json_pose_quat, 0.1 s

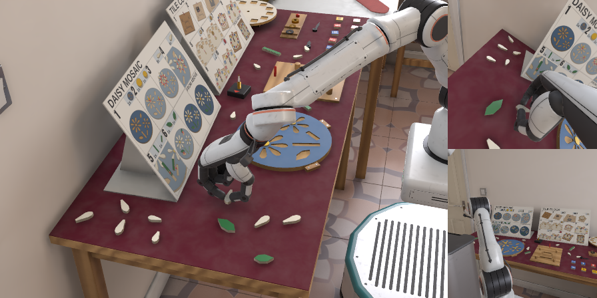R 579 477 20, -12 2 -99, 98 -17 -12, 2, tips 24 48 155, 26 81 157, 9 62 99, -14 57 89, -30 56 80. Base. Camera 241 1462 969, 26 -75 -61, -95 -31 -3
{"arm": {"position": [0.579, 0.477, 0.020], "rotation": [0.045, -0.762, -0.644, 0.039], "gripper": 0.002, "thumb": [0.024, 0.048, 0.155], "index": [0.026, 0.081, 0.157], "middle": [0.009, 0.062, 0.099], "ring": [-0.014, 0.057, 0.089], "little": [-0.030, 0.056, 0.080]}, "base": [0.000, 0.000, 0.000]}

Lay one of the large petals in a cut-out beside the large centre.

{"arm": {"position": [0.573, 0.444, 0.039], "rotation": [0.042, -0.757, -0.651, 0.035], "gripper": 0.000, "thumb": [0.024, 0.052, 0.154], "index": [0.026, 0.078, 0.156], "middle": [0.009, 0.062, 0.098], "ring": [-0.014, 0.058, 0.087], "little": [-0.030, 0.057, 0.079]}}
